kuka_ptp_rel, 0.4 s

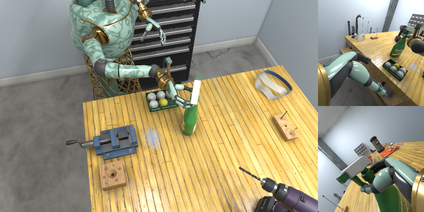R joints 106 41 74 77 15 52 -2, 644 -260 210, 95 32 -7, 32 -95 1, 42, tips 11 11 105, 17 67 105, 4 65 105. L joints 144 28 83 142 76 66 -8, 317 -33 168, 25 -75 -61, -91 -40 11, 81, tips 13 10 103, 18 -89 104, 3 -89 105. Torso joints 632. Camera 809 -797 936, -29 49 -82, 86 52 1

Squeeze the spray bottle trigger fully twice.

R: PTP_REL {A1 0.33, A2 -0.08, A3 0.05, A4 1.22, A5 0.77, A6 1.24, A7 -0.05}
R: GRIP(55.6)
R: SET_thumb({thumb_x -0.2, thumb_y -10.1, thumb_z -0.2})
R: SET_index({index_x -0.5, index_y 10.4, index_z 0.1})
R: SET_middle({middle_x -0.3, middle_y 10.9, middle_z 0.6})
L: PTP_REL {A1 -0.10, A2 -0.22, A3 -0.07, A4 -0.25, A5 -0.07, A6 -0.03, A7 -0.06}
